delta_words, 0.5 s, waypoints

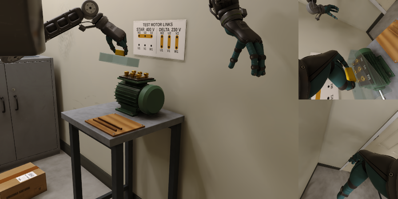R 288 94 733, 2 100 4, 41 3 -91, 96, tips 15 -12 123, 21 106 124, 4 106 125, -13 107 122. L -132 85 1164, 21 82 54, -88 -8 47, 29, tips 15 -16 124, 15 -75 125, 6 -45 63, -10 -42 56. Base. Camera 370, 1 26 97, 100 -2 0

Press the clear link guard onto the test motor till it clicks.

R right 0 L right 70 down 33 away 22 tipaway 5 cw 19 tipright 10 close 15t501478496i502522495m500500500r500500500 B500500500
